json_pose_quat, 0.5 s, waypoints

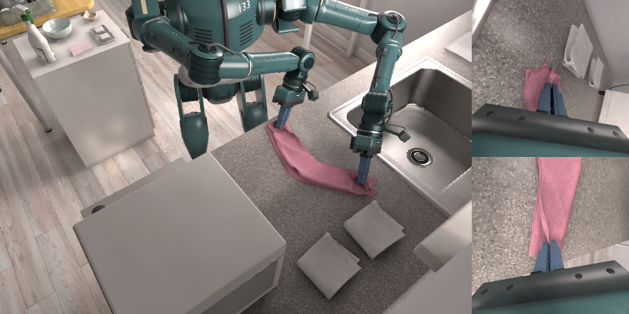R 332 130 28, 32 -32 -89, 48 -76 44, 3. L 584 289 27, 63 -28 -72, 41 -67 62, 3. Base. Camera 1049 -163 848, -60 12 -79, 22 98 -2
{"right": {"position": [0.332, 0.130, 0.028], "rotation": [0.205, 0.931, 0.282, 0.110], "gripper": 0.003}, "left": {"position": [0.584, 0.289, 0.027], "rotation": [0.256, 0.874, 0.312, 0.271], "gripper": 0.003}, "base": [0.000, 0.000, 0.000]}

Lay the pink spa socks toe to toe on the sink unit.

{"right": {"position": [0.331, 0.131, 0.031], "rotation": [0.196, 0.933, 0.282, 0.109], "gripper": 0.032}, "left": {"position": [0.583, 0.291, 0.029], "rotation": [0.243, 0.876, 0.312, 0.276], "gripper": 0.032}}
